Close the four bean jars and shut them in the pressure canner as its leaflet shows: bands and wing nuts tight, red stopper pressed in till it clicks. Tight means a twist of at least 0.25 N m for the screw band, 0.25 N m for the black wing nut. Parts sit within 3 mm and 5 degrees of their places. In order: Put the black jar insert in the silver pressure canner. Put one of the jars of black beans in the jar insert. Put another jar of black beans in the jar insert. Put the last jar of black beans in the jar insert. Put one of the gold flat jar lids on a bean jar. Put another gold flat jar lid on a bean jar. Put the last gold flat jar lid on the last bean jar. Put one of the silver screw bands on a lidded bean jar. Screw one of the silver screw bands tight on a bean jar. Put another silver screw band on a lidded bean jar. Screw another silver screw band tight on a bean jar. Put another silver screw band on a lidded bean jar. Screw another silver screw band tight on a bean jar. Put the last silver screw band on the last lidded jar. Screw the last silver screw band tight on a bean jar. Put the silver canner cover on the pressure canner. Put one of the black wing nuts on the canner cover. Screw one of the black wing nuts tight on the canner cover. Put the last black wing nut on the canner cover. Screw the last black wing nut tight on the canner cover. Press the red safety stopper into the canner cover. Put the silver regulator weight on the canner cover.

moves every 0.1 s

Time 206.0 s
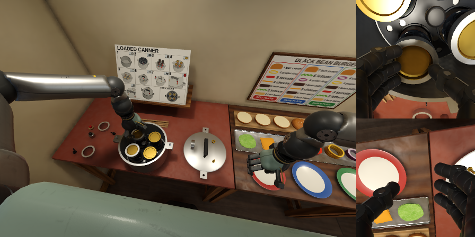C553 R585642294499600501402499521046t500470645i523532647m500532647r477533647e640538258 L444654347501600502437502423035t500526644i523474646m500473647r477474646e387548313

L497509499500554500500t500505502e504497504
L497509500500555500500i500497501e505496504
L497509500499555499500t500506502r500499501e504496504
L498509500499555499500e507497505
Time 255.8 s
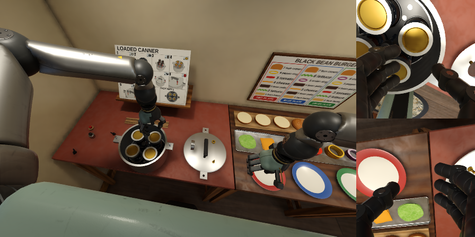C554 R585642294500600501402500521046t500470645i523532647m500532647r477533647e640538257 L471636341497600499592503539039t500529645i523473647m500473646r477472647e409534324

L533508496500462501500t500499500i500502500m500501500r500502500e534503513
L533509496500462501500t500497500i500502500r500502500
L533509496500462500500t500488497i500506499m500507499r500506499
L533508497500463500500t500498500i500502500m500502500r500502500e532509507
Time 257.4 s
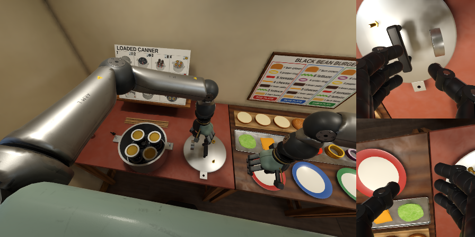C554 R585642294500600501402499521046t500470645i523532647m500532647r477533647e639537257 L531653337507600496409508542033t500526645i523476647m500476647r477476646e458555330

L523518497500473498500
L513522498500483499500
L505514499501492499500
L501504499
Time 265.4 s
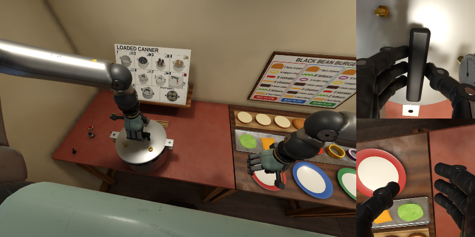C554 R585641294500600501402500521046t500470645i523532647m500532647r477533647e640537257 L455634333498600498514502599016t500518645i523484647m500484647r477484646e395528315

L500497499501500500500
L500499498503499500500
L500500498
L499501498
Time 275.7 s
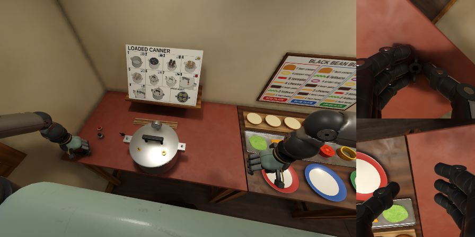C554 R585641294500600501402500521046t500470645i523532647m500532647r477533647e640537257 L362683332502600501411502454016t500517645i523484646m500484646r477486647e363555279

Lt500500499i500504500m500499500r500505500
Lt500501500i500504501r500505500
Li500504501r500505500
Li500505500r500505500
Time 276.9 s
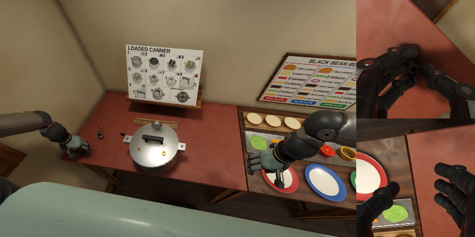C554 R585641294500600501402500521046t500470645i523532647m500532647r477533647e640537257 L364680332502600501412502452011t500513644i523493646m500484646r477497646e363554278

L534463504500493500500i500504498m500508497
L548464505500491500500m500509497
L555467506500490500500
L556468507499489500500
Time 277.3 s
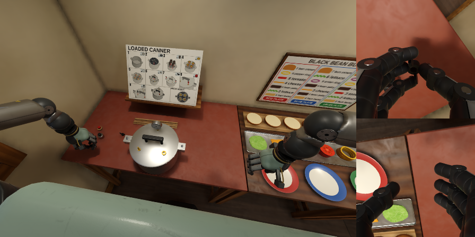C554 R585641294500600501402500521046t500470645i523532647m500532647r477533647e640537258 L383665335502600502419503442011t500513644i523494645m500484646r477497646e361551275

L554469507499489500500
L554469507500489500500
L554468506500489500500
L555468506499489500500
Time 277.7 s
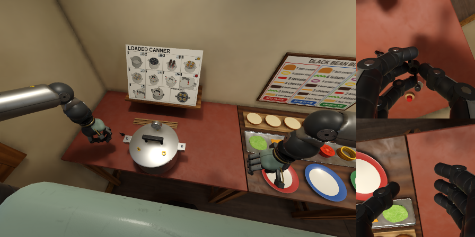C554 R585641294500600500402500521046t500470645i523532647m500532647r477533647e640537257 L404653337501600502428503430011t500513644i523494645m500484646r477497646e364549283

L555469506500489500500e518490534
L553470506500490499500
L544474505500491499500
L533481503499493500500e519488525
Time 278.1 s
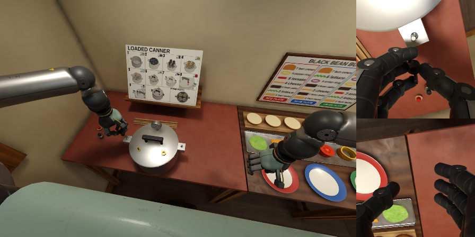C554 R585641294500600501402500521046t500470645i523532647m500532647r477533647e640537257 L427639341502600503440503420011t500513644i523494645m500484646r477497646e372545297

L517490501e513488516
L505496500500499500500
hold
Li500503500m500509497
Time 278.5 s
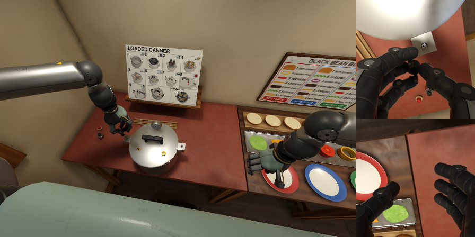C554 R585641294500600501402499521046t500470645i523532647m500532647r477533647e640537257 L433636341501600502444502417011t500513644i523494645m500484646r477497646e375542301

hold
hold
L501506491
L501513484
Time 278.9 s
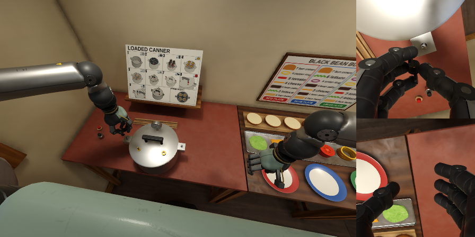C554 R585641294500600501402499521046t500470645i523532647m500532647r477533647e640537257 L434637340501600502444502417011t500513644i523494647m500484646r477497646e375543300

L501518487
L501518493
L500512497
hold
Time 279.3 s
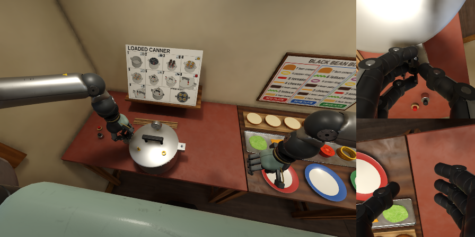C554 R585641294500600501402500521046t500470645i523532647m500532647r477533647e640537257 L434644337501600502444502417011t500513644i523494647m500484646r477497646e375546300

Lt500492497i500504498m500510497r500503499
hold
hold
L500501499
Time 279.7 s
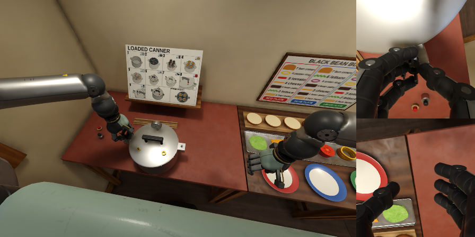C554 R585641294500600501402499521046t500470645i523532647m500532647r477533647e640537257 L434644337501600502444502417011t500513644i523494646m500484646r477497646e375546300

L500503499
L500504499
L500504499
L500504498
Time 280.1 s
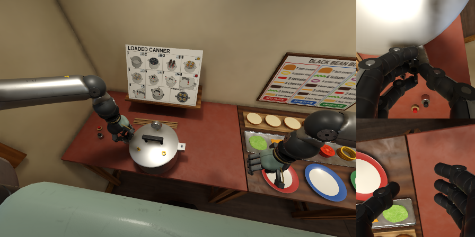C554 R585641294500600501402499521046t500470645i523532647m500532647r477533647e640537257 L434646337501600502444502417011t500513644i523494646m500484646r477497646e375547300

L500504498
L500504499
L500504499
L500499499
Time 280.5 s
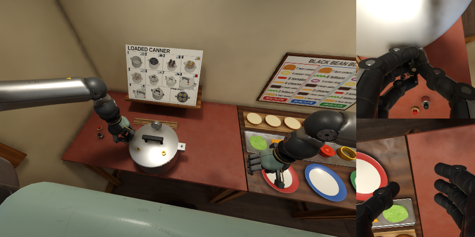C554 R585641294500600501402499521046t500470645i523532647m500532647r477533647e640537257 L434648337501600502444502417011t500513644i523494646m500484646r477498646e375547301

hold
L499500499
hold
hold
hold
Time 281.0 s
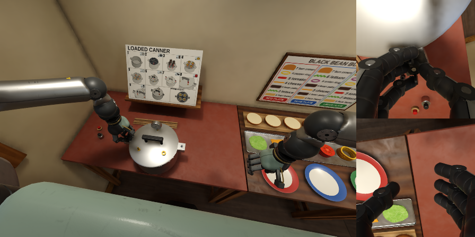C554 R585641294500600501402499521046t500470645i523532647m500532647r477533647e640537257 L434647337501600502444502417011t500513644i523494646m500484646r477497646e375547300

Lt500492497i500502499m500509496r500501499
Lt500497499i500501500m500504499r500501500
Lt500501500i500500499m500500501r500499500
Li500499500m500499500
Lt500501500r500499500
Lt500501500i500499500m500499499r500499500
L499499499t500502500i500498500m500498500r500498500
Lt500507500i500493500m500494500r500493500
Lt500510500i500488499m500492500r500486500
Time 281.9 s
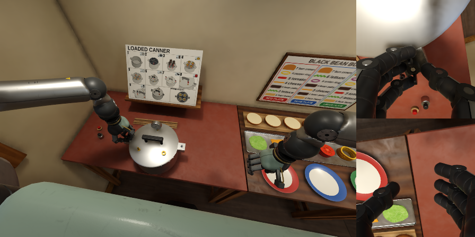C554 R585641294500600501402499521046t500470645i523532647m500532647r477533647e640537257 L434648336501600502444502417021t500517644i523490646m500479647r477493646e375547300

Lt500512500i500485499m500489500r500485500
Lt500510500i500478499m500491500r500483500
Li500487500m500495500
Lt500503500i500495501m500499500
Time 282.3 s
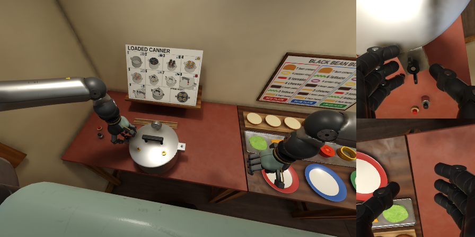C554 R585641294500600501402500521046t500470645i523532647m500532647r477533647e640537257 L434647337501600502444502417040t500527645i523472645m500470647r477477646e375547300

Li500502501m500501500
Lm500502500
Lm500503500
hold
hold
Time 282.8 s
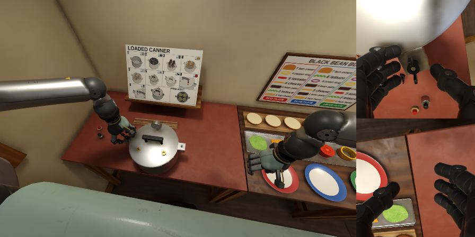C554 R585641294500600501402500521046t500470645i523532647m500532647r477533647e640537257 L434647336501600502444502417038t500528645i523473646m500473647r477474646e375547300

L498495509501500499500
L497492518502500498500
L499494520
L502498517
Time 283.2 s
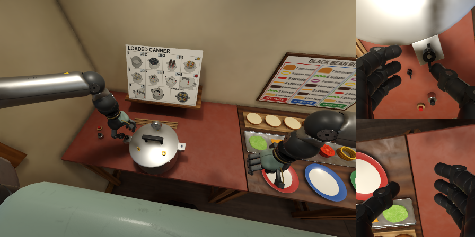C554 R585641294500600501402500521046t500470645i523532647m500532647r477533647e640537257 L433645343503600504444505417039t500529645i523473646m500473647r477474646e376547301

L507499514501500500500t500499500
L512500512
L515500507t500496500
L517499501r500500501
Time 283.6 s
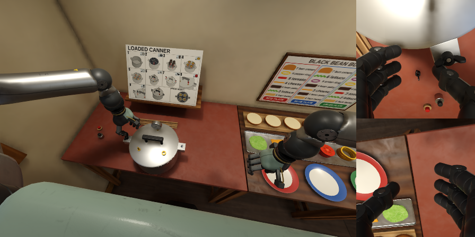C554 R585641294500600501402500521046t500470645i523532647m500532647r477533647e640537257 L438646348503600504444505417040t500531645i523473646m500473647r477474646e380547305

L517498494
L515499489t500495499
L509499484
L504500480
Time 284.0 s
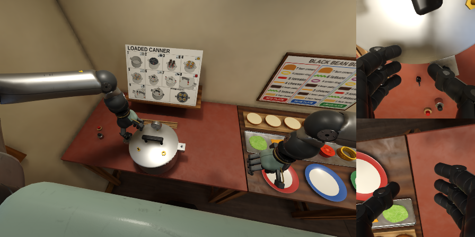C554 R585641294500600501402499521046t500470645i523532647m500532647r477533647e640537257 L443645344503600504444505417034t500524644i523473646m500473647r477473647e381547307

L497500481t500501500e495498495
L491500483t500503501
L486500488t500505501
L483501493
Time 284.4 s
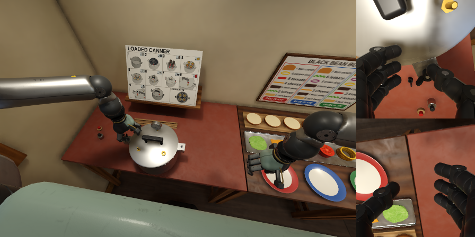C554 R585642294500600501402499521046t500470645i523532647m500532647r477533647e640537257 L439646338503600504444505417033t500524644i523473646m500473647r477474647e377547303

L482500500t500506502
L483500506t500506502
L487500512t500506501
L492499515
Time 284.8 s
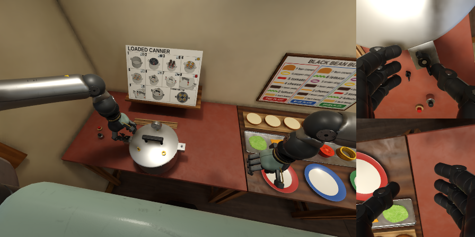C554 R585642294500600501402499521046t500470645i523532647m500532647r477533647e640537258 L434646342503600504444505417040t500530646i523473646m500473647r477474647e375547300

L499499517t500502500
L505499516
L510499512t500498500
L514499507t500496499
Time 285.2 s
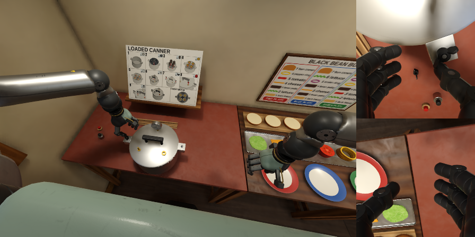C554 R585642294500600501402500521046t500470645i523532647m500532647r477533647e640537257 L436646348503600504444505417043t500534646i523473646m500473647r477474647e378547304

L516499502t500494499
L517499496t500493499
L516500488t500493499
L512499484t500494499e504499504
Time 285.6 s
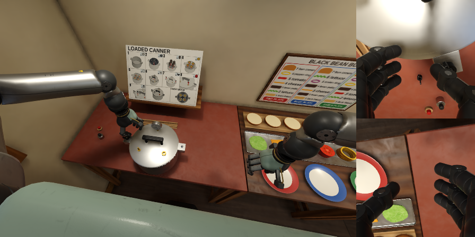C554 R585642294500600500402500521046t500470645i523532647m500532647r477533647e640537257 L442646346503600504444505417038t500528645i523473646m500473647r477474647e382548307

L505499481e499499499
L499500480e495501495
L492501482t500502500e491501491
L487500487t500504501
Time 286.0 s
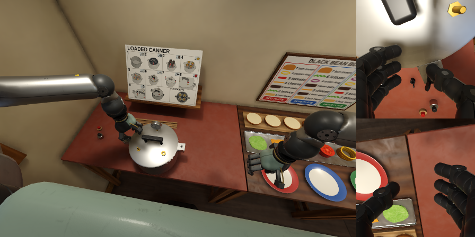C554 R585641294500600501402499521046t500470645i523532647m500532647r477533647e640537257 L441646339503600504444505417032t500523644i523473646m500473647r477474647e379547305

L483500493t500505501
L482500498t500506501
L483500504t500507501
L486500510t500507501
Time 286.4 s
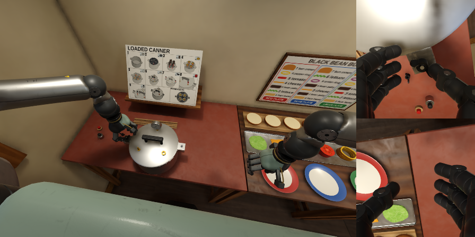C554 R585641294500600501402499521046t500470645i523532647m500532647r477533647e640537257 L435646339503600504444505417036t500526644i523473646m500473647r477474647e375547300

L491500515t500505501
L497500517
L504499516
L509499514t500498500
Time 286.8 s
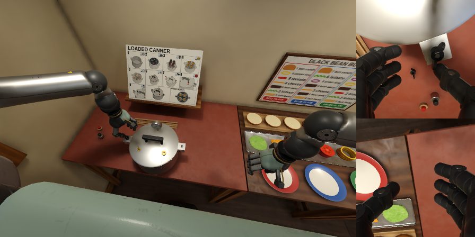C554 R585641294500600501402500521046t500470645i523532647m500532647r477533647e640537257 L435646346503600504444505417043t500533646i523473646m500473647r477474647e377547302

L514499509t500496500
L516499503t500495500
L517499497t500494499
L517499490t500493499e508499508
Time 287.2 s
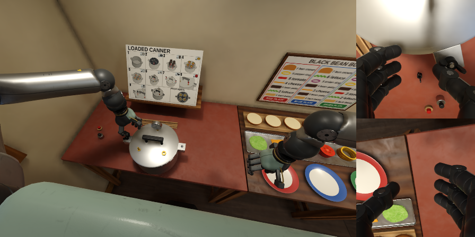C554 R585641294500600501402500521046t500470645i523532647m500532647r477533647e640537257 L441646347503600504444505417040t500531646i523473646m500473647r477474647e381548307

L512499485t500494499e504499504
L506500482t500496499e500500500
L500500480
L495500482t500501500
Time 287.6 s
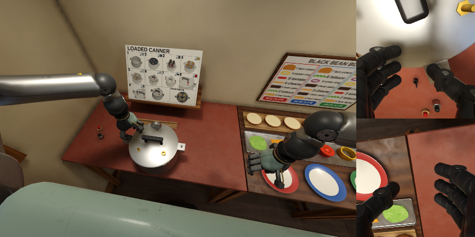C554 R585642294500600501402499521046t500470645i523532647m500532647r477533647e640537257 L442646341503600505444505417032t500523644i523473646m500473647r477474647e380547306

L494500488t500503501
Lt500504501
Lt500505501
Lt500506501
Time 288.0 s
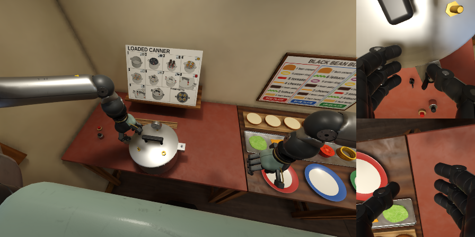C554 R585641294500600501402499521046t500470645i523532647m500532647r477533647e640537257 L442646339503600504444505417033t500524644i523473646m500473647r477474647e379547305

Lt500507501
L497500498t500507502
L491500495t500507502
L485500494
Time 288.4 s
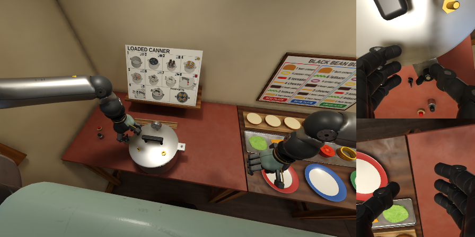C554 R585642294500600501402499521046t500470645i523532647m500532647r477533647e640537257 L439646338503600504444505417038t500528645i523473646m500473647r477474647e378547303

L483500498t500505501
L484500505
L487500511
L492499514t500501500
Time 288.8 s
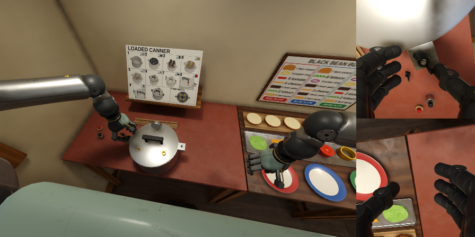C554 R585641294500600501402499521046t500470645i523532647m500532647r477533647e640537257 L433647341503600504444505417042t500533646i523473646m500473647r477474647e375548300

L498499516
L504499516t500497499
L510499513t500496499
L514499508t500494499
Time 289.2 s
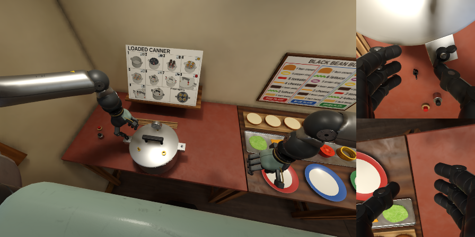C554 R585641294500600501402500521046t500470645i523532647m500532647r477533647e640537257 L435646347503600504444505417043t500534646i523473646m500473647r477474647e378548304

L516499503t500493499
L517499497t500493498e510497511
L516499490t500493498
L512499486t500494499
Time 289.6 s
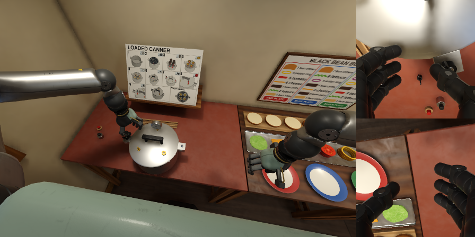C554 R585641294500600501402500521046t500470645i523532647m500532647r477533647e640536256 L441645347503600504444505417037t500528644i523473646m500473647r477474647e382546307

L507499482
L500500480
L493500482t500502501
L488500486t500504501
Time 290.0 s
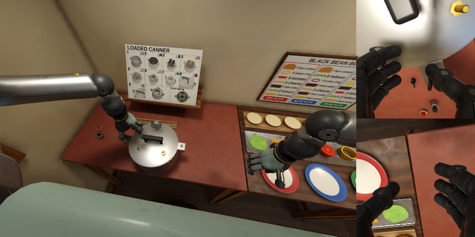C554 R585641294500600501402499521046t500470645i523532647m500532647r477533647e640536257 L441645339503600505444505417031t500522644i523473646m500473647r477474647e379547305

L484501491t500506501
L482501496t500507501
L483500502t500508502
L485500509t500507501
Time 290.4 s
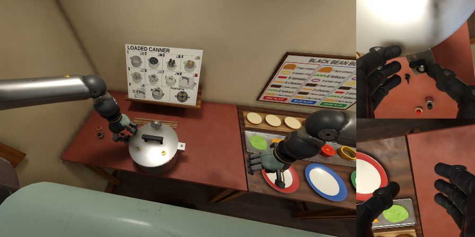C554 R585641294500600501402499521046t500470645i523532647m500532647r477533647e640536257 L436646339503600504444505417035t500526644i523473646m500473647r477474647e375547301

L490500513t500506501
L495500509
L500500494499500501500
L503500482498500502500t500499500
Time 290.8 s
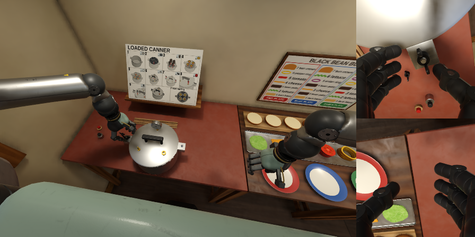C554 R585641294500600500402500521046t500470645i523532647m500532647r477533647e640536257 L434646339502600503444503417041t500532645i523473646m500473647r477474647e375547300

L502500486t500497500
L501499495t500496500
hold
hold
